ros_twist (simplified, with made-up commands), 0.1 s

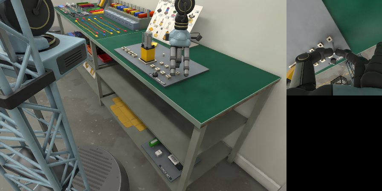R 485 -395 878, -6 -2 -100, -95 -31 6, 3, tips 0 -15 159, 30 124 157, 0 12 161, -30 125 157. Camera -335 -523 1288, 75 27 -60, 36 -93 2

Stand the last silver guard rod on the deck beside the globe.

twist: {linear: {x: -0.002, y: 0.004, z: 0.006}, angular: {x: 0.00, y: 0.00, z: 0.00}}
gripper: {position: 0.000}
thumb: {thumb_x: 0.000, thumb_y: 0.023, thumb_z: -0.014}
index: {index_x: 0.000, index_y: -0.036, index_z: 0.031}
middle: {middle_x: 0.000, middle_y: -0.042, middle_z: -0.027}
ring: {ring_x: 0.000, ring_y: -0.035, ring_z: 0.030}
